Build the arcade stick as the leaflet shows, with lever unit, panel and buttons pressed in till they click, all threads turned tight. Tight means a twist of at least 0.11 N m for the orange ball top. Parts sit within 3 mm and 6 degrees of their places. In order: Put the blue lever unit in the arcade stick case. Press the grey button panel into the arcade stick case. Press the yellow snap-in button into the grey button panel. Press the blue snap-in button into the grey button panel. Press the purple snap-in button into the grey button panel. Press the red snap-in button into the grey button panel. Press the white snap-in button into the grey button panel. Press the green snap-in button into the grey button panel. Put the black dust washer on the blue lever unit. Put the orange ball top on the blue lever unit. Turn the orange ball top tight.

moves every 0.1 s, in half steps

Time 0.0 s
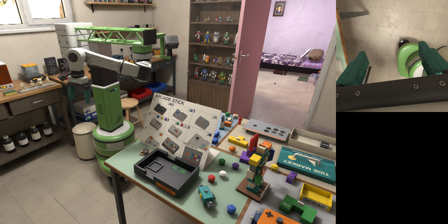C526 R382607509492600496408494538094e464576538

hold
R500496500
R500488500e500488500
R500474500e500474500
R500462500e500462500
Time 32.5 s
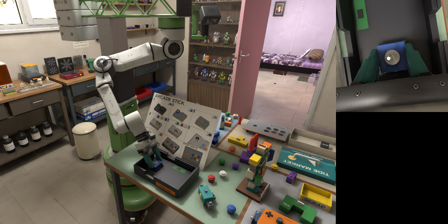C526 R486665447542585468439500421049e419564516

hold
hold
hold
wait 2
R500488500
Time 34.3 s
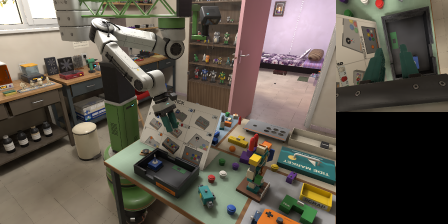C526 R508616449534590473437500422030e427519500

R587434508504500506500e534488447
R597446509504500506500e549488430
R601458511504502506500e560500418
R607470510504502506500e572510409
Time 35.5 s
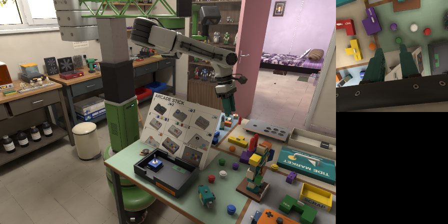C526 R572602458523596481435500424030e482518456

R601500545504500506500
R600500551502502506500
R596498557502502504500
R591498562504502504500
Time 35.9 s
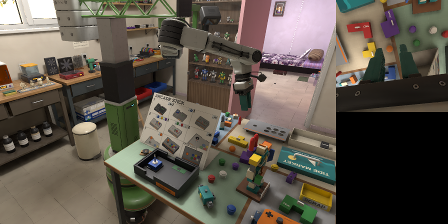C526 R593602469519597484435500424030e508519452

R589500568504500506500
R585500572504500506500
R584500576504500504500
R580506577504502504500
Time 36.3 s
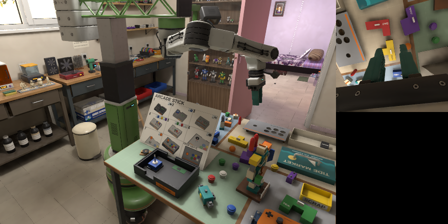C526 R611602483515598487434500425030e532521455

R580514577504502504500
R577526575504502506500
R573538573504500506500
R569550569504500504500
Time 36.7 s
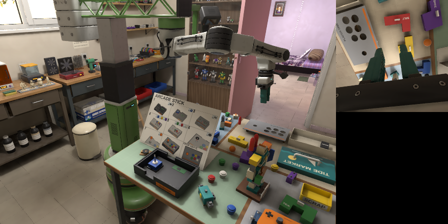C526 R628607499510599490433499425030e553527463

R563562564504502504500
R556576556506502504500
R552586548506500504500
R543592541504500504500
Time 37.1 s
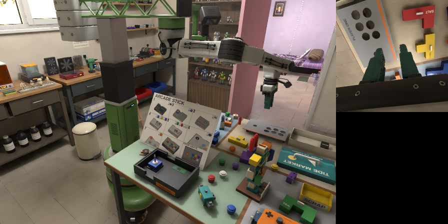C526 R640623511507600494433500426030e569540473

R539596539504502504500
R537598537504502504500
R535598536504500504500
R532596534504500504500
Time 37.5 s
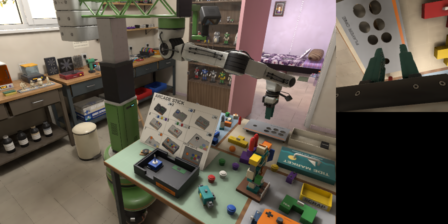C526 R648643519503600497432500426030e578555484

R530590530504502504500
R526572522
R519552517502500500500
R513534511502500500500
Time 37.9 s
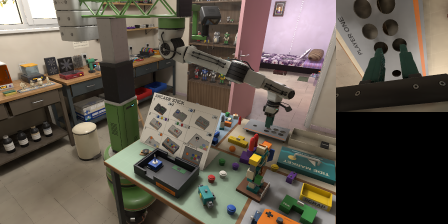C526 R653659524500600499432500427030e583567495

R509522507
R504510504
R502502502
hold
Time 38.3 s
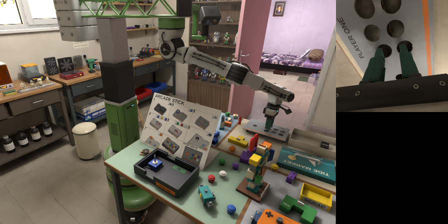C526 R654662526500600500432500427030e584569498

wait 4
R500498498
hold
hold
hold
R498504498
R496510496
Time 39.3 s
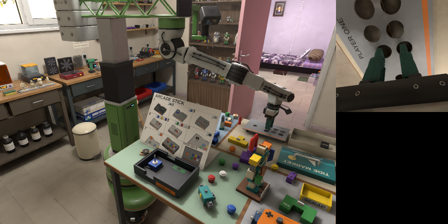C526 R654662525500600500432500427030e584569497

R496514496
R496514498
R498514500
R498514500
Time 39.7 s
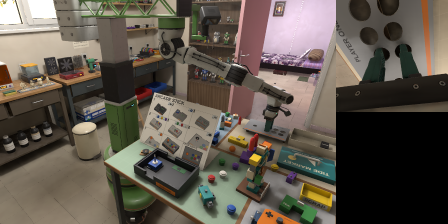C526 R654665525500600500432500427030e584571498

R500512500
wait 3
R500500500500500500470
hold
hold
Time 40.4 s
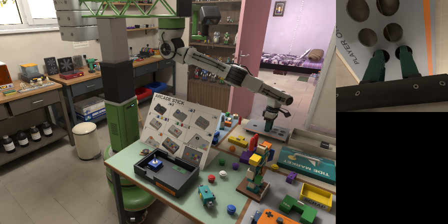C526 R654666525500600500432500427030e584572499

hold
hold
hold
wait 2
R498486500
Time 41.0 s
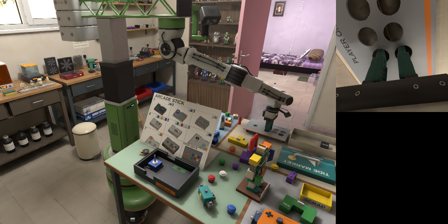C526 R654666525500600500432500427024e584572499

R498472500
R500450500
R500432500
R502408500
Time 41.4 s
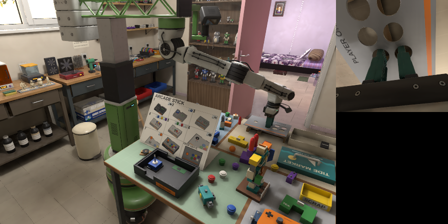C526 R654657525501600500432500427024e583566495

R500396500
R500388500
R498386500
R500386500
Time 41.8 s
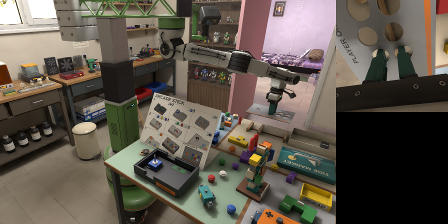C526 R654635525501600500432500427024e583552489

R500388500
R498388500
R496388496
R489390493
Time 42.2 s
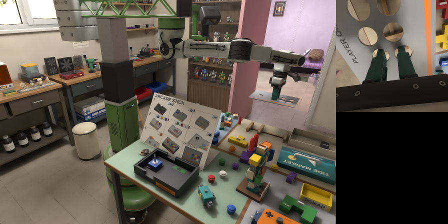C526 R653612524500600500432500427024e581539487

R479392483
R462402469
R449414458
R434434447
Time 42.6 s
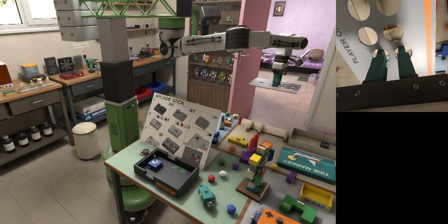C526 R646591518501600500432500427024e573527480

R425452437
R417474432
R415488430
R413496428
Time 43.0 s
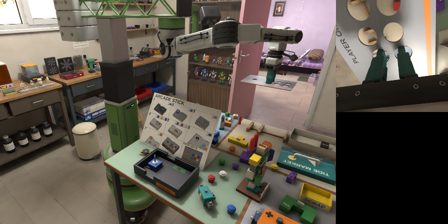C526 R630585505501600500432500427024e556521467

R413498428
R413498428
R413500430
R413500430
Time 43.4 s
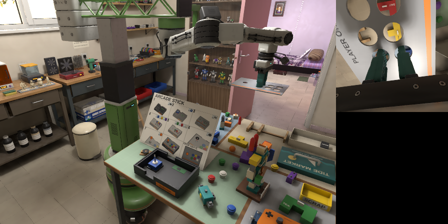C526 R612584490501600500432500427024e536519457

R411500432
R409498434
R409498436500498502500
R407498438
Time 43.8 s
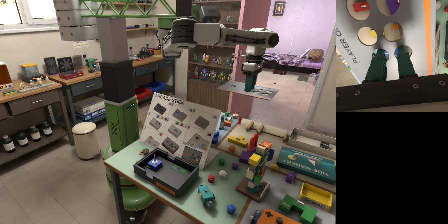C526 R593585476500600500432500427024e514519452

R405500439e391508496
R404500443e390510502
R404498445
R402498449
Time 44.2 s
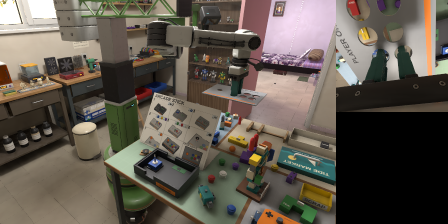C526 R573585464500600500432500426024e491520453

R398500453
R397502457
R397506459
R399518461
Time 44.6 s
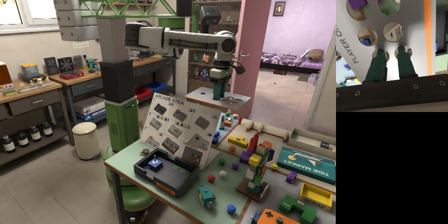C526 R552585455500600500432500426024e469522459

R401530463
R405544465
R412558468
R422570469500500500500
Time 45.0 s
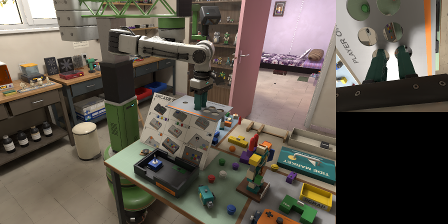C526 R532594447500600500432500426024e452528468

R428578473
R436586476
R442590480
R448594480
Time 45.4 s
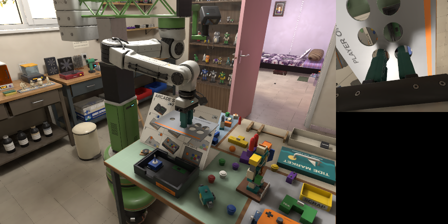C526 R518612442500600500433500426024e443539473

R448594480
R449594482
R449594482e483560521
R453590483
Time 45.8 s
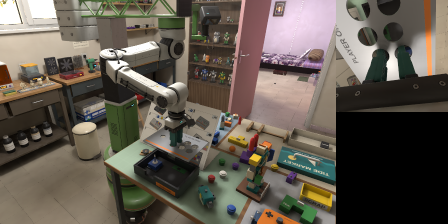C526 R508633438500600500433500426024e439551478

R455584485
R465564488
R475544490
R483528493
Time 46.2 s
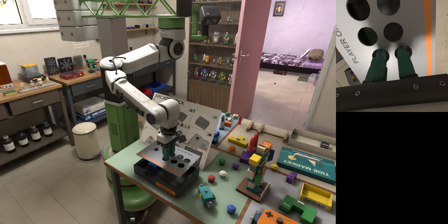C526 R500647435500600500433500426024e438559481

R488520497
R494512498
hold
R500498500
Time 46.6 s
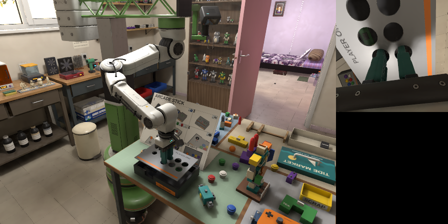C526 R498650435500600500432500426024e437560481

hold
hold
R500510502500498500500
R502524502
R502534502
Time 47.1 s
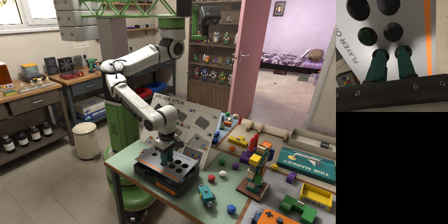C526 R499654435500600500433500426024e438562481

R502534502
R500530502
R500522500
hold
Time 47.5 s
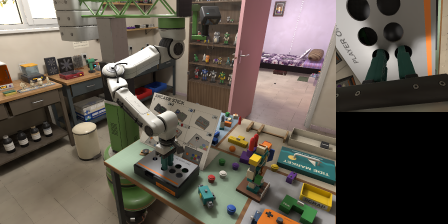C526 R499659435500600500433500426024e439565481

hold
hold
R496496500500500502500
R494496500498500504500
R494496500498500506500
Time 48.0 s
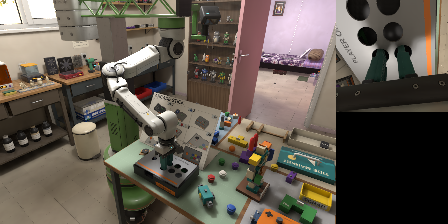C526 R498659435499600499433499426024e439565481

R496496500
R498500500500500504500
R498506500
R500506500
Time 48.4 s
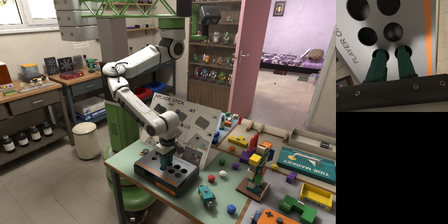C526 R498660435496600499433497426024e440565480

R502502500
R504500502
R508500501
R508502501
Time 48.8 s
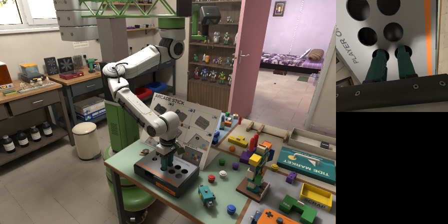C526 R498660435497600499433497426024e440565479

R504502502500500500500
R502502502498500498500
R502502502
R502504502500500498500
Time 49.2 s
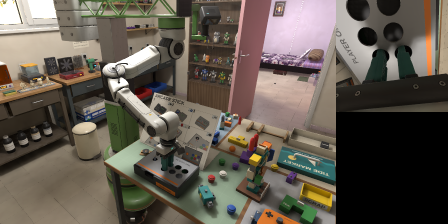C526 R499660435498600498433497426024e440565480

R502506502502500496500
R502506500
R500506500
R500510500502498498500
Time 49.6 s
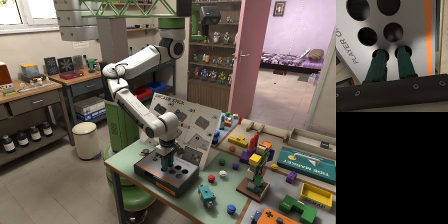C526 R499661435499600500433499426024e440566480

R498514500
R498516500500500500500
R498518500
R498520500
R498518500
R498512500
R498504500
R498498500e496506506
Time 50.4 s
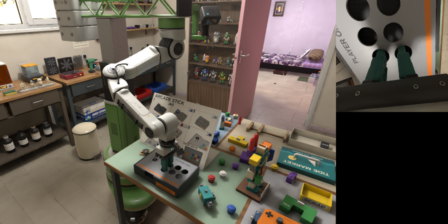C526 R499661435500600500433500426024e440566480

R498494500e496504506
Re496500504
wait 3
R498496500
R498498500500500500510
R500498500500500500507
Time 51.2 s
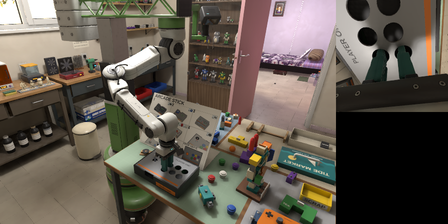C526 R499661435500600500433500426024e440567481

hold
hold
hold
hold
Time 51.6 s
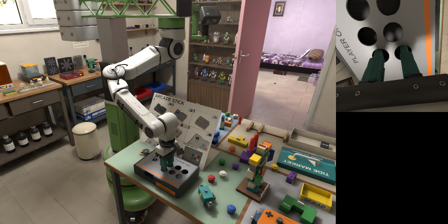C526 R499661435500600500433500426031e440567481

hold
hold
R500484502
R502464502500500500508
R514436501
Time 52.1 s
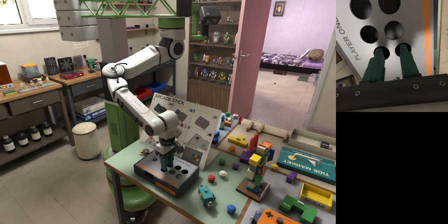C526 R499657435500600500433500426031e439565481

R526414502500498498500
R534400504
R538396503
R540396503
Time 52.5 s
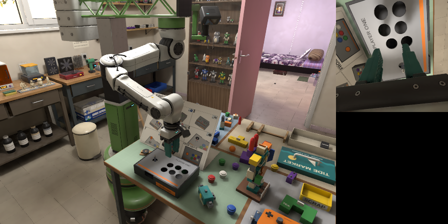C526 R505638436500600499434500425039e439554478

R542396505
R544398505
R550400504500500498500
R559404506e528454476
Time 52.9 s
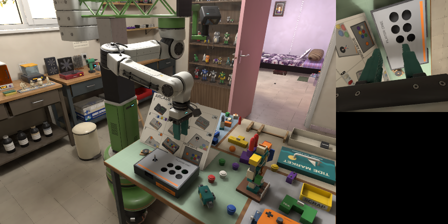C526 R515616437501600499434500425039e442541474

R569412507e538458469
R583430508500498500500e555466458
R595450509
R603472515
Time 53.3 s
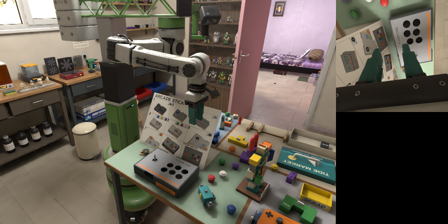C526 R531601438501600499434500425039e453534466

R606488521
R607498533500500498500
R605500543
R600500551
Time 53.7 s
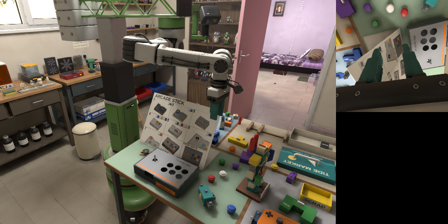C526 R553600444502600499434500425039e471533456

R596500557498498498500
R593500564
R591498568
R589498568
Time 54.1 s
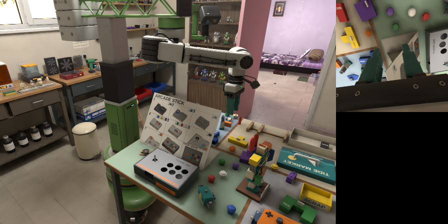C526 R573600457502600498435500424039e490532451

R585500568
R574500561
R562500552
R545498537
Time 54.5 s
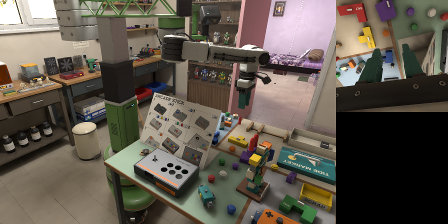C526 R589600470502600498435500424039e509531450

R530498524
R515500511
R504500504
hold
